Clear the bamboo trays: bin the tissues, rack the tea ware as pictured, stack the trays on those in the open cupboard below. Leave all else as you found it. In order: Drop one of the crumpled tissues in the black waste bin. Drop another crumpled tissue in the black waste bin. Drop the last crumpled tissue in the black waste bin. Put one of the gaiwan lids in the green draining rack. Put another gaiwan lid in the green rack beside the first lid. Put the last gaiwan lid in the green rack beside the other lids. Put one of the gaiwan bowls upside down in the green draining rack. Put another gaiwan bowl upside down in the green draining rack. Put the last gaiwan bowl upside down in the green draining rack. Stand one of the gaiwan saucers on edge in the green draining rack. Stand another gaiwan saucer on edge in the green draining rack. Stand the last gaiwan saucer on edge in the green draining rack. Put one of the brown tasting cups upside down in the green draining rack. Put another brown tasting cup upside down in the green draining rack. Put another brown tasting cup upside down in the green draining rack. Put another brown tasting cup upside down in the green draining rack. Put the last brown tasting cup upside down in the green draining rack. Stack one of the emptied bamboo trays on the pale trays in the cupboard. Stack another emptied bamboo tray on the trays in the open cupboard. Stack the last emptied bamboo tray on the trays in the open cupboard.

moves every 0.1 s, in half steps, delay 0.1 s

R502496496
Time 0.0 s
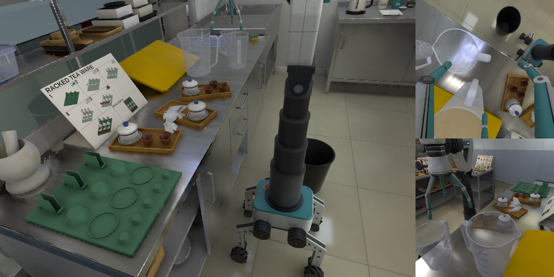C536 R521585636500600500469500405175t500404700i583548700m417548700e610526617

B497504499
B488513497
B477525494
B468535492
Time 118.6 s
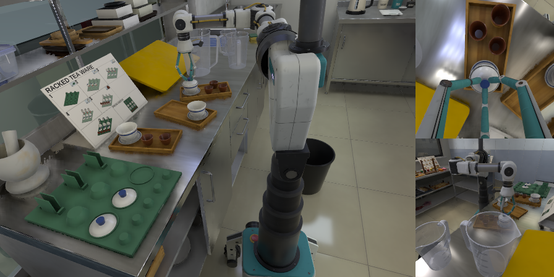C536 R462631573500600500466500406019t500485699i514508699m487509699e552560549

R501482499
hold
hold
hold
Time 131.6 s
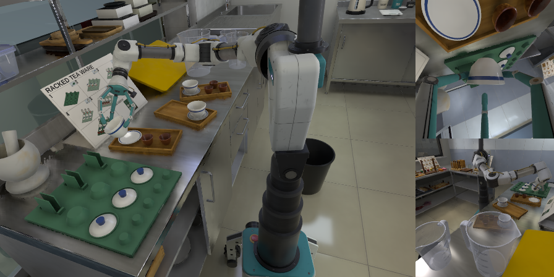C536 R397620449495557418550430448073t500453699i542527700m472516698e493586528

R481490377528522434500e397460413
R484490377528526437500e404458409
R484492377530530438500
R486494378530534441500
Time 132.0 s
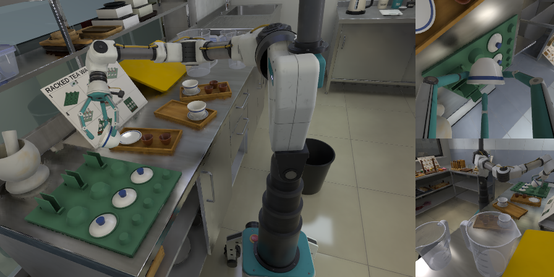C536 R394620429510569428514427433073t500453699i542527700m472516698e475579514

R487498379531540446500
R490498382531544448500i489485498
R493500385534546451500e447464401
R495502388534548454500e451460400
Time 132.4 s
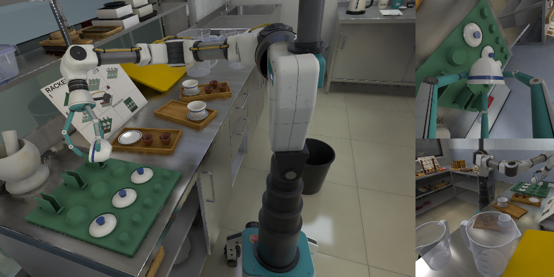C536 R392620410518576438476442422073t500453699i542527700m472516698e463573498

R497504390533552457500e457458403
R498504394535554461500
R499506398536556465500
R499506401537556470500
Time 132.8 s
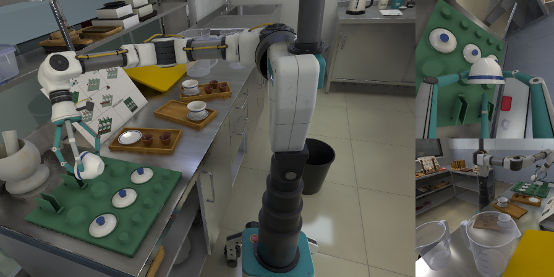C536 R391622393522582447442467425073t500453699i542527700m472516698e455566481

R502508404537558473500
R502510407540558475500
R505510410540560478500
R503510414540558481500e494466370
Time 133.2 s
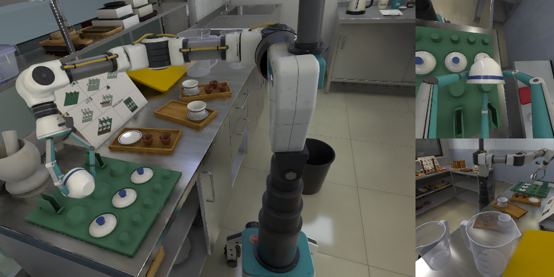C536 R391624378521589460417494445073t500454699i542527700m472516698e451561464

R506510420540556484500
R504508432534548487500
R504508449527536491500
R504504469517522495500
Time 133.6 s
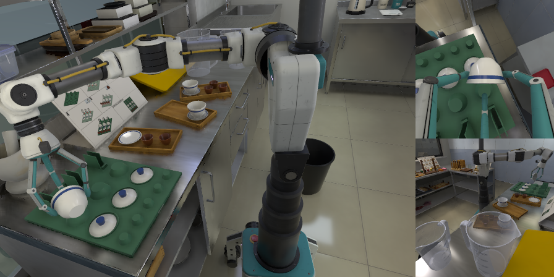C536 R392627366519595474404512473073t500454699i542527700m472516698e451556443

hold
R503498494503504500500
hold
hold
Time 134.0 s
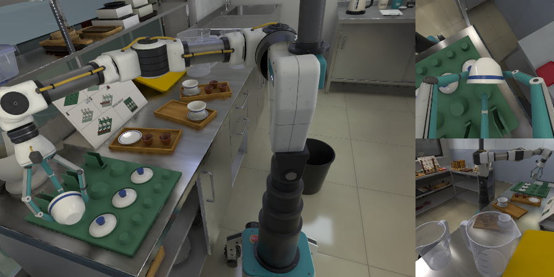C536 R391627364519596478403515481073t500454699i542527700m472516698e453556434

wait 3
R504498502
R507500502
hold
hold
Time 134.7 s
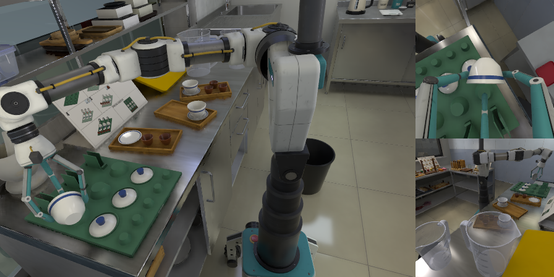C536 R391627364519596478403515481073t500454699i542527700m472516698e453556434

hold
R501512501
R501526501
R503542503
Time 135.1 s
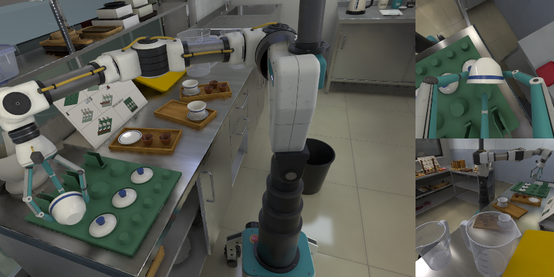C536 R392628364519596478403515481073t500454699i542527700m472516698e452556435

R503546503
R506542503
R503534503500500503500
R497516508503500506500
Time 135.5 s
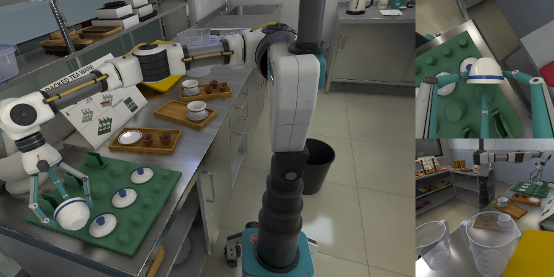C536 R392635364519596478403515481073t500454699i542527700m472516698e452560435

R491502514508500509500
R487492518514500512500
R485490519517500515500
R485494519519500517500
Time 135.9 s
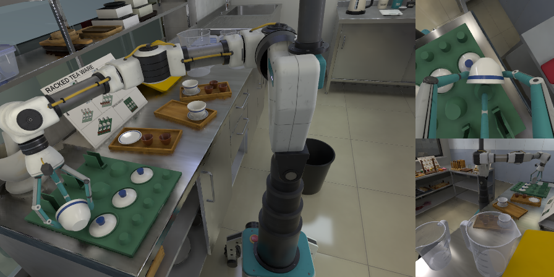C536 R390638367516597481402512481073t500453699i542527700m472516698e452561437

R485500519524500519500e503482489
R485504519526500522500e503480486
R487508518526500522500
R487510518521500519500
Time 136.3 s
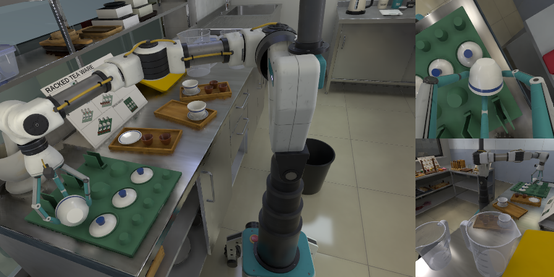C536 R386638371505600493402504482073t500454699i543526699m472516698e452558436

R487516518515500513500
R487520518
R488524517
R491526514
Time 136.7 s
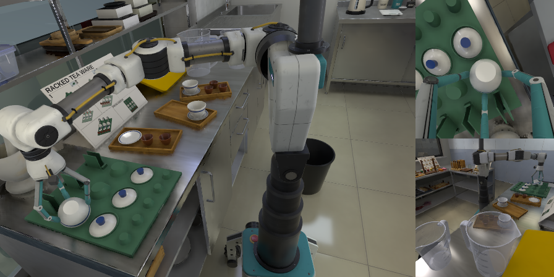C536 R383640375497600503402497482073t500454699i543525699m472516698e452557436

R494524511
R497516506
R500508500t500508499i491490499
Rt500503500i497497500
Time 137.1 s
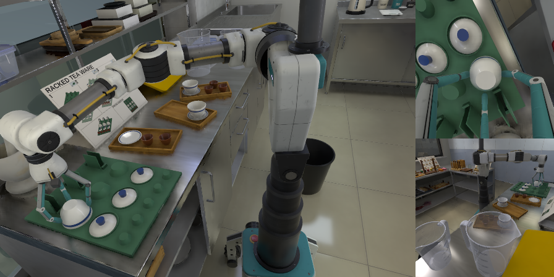C536 R381644377497600504402497482072t500454699i542525699m472516698e452560436

Rt500499500i501500500
Rt500499500i501501500m499501500
Rt500498500i502501500m498501500
Rt500498500i502501500m497502500
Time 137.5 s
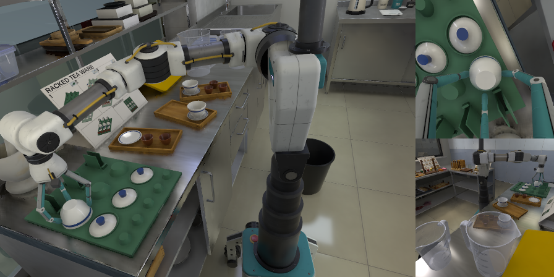C536 R381645377497600504402497482075t500452699i544526699m472516698e452560435

Rt500495500i505502500m493504500
Rt500489500i509504500m483510501
Rt500491500i506503500m483510501
Rt500497500i502501500m488507501
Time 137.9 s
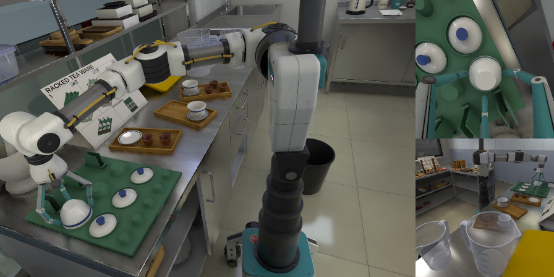C536 R381645377497600504402497482089t500446699i549529699m463521698e452560435

Rt500502500i498499500
Ri497498500
hold
hold
hold
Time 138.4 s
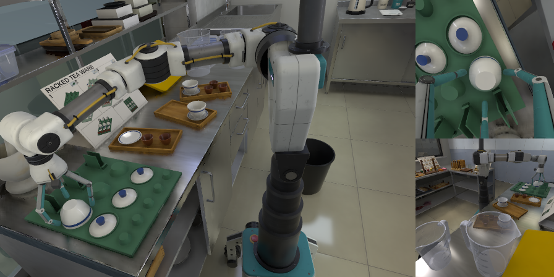C536 R381645377497600504402497482100t500443699i549529699m452528699e452560435

R503476500
R503452500
R504420504
R508406514500498500500t500498500i501501500m498501500e501448524
R520412550497496500500e495442579
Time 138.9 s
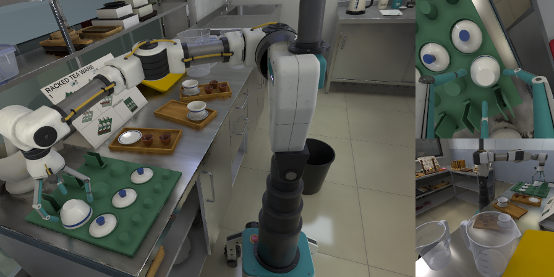C536 R381639377496600504402497482100t500443699i549528699m452528699e452557436

R532430588493494498500e496442629
R544454627490492498500i501500500
R551470645489492497500
R557480653487492498500
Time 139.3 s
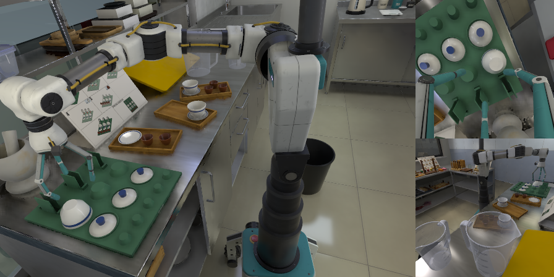C536 R385627388496600501402496480103t500442699i550529699m450529699e452547455

R559482654487492498500e547492685
R562482651487494501500e562496681
R565484649486494503500e577498673
R567486646483496502500e590506666
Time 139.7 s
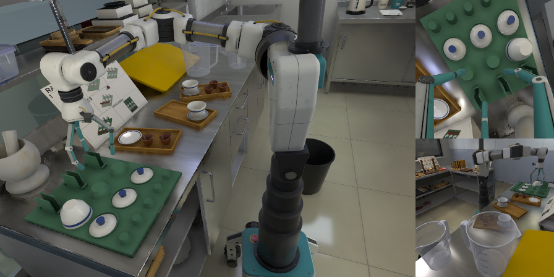C536 R394624414496600493403494475103t500442699i550529699m450529699e459545488

R570484646482498504500
R575486645482500504500
R577488645480500505500
R582490643479502507500
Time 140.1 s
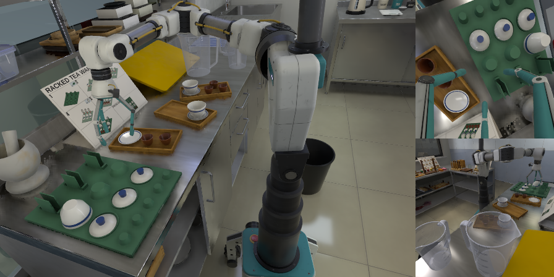C536 R405621438493598483404488475103t500442699i550529699m450529699e476546516

R586490642476504509500e667532625
R592492639473508509500
R596494635470510512500
R600498631469512513500
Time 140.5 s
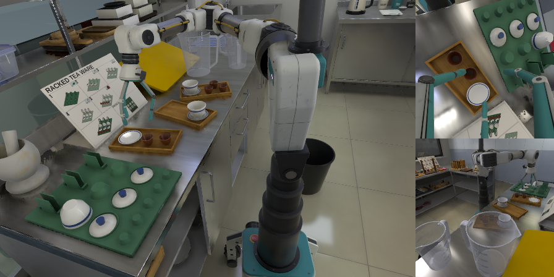C536 R419620462487594470404480479103t500442699i550529699m450529699e503551538

R606498628467514515500
R613500624464516518500
R619502619461520518500
R625506613459522520500e734536487
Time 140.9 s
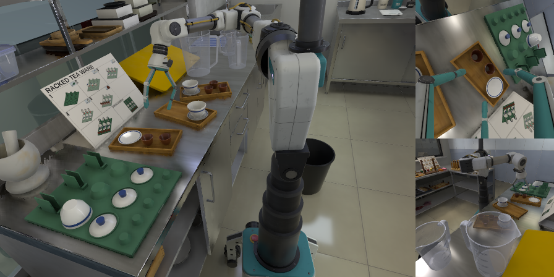C536 R435619483476585454405469491103t500442699i550529699m450529699e538558549

R631508608456526523500
R636510599451530524500e722548440
R638512589450534526500e705552420
R631514574451534524500e675562411
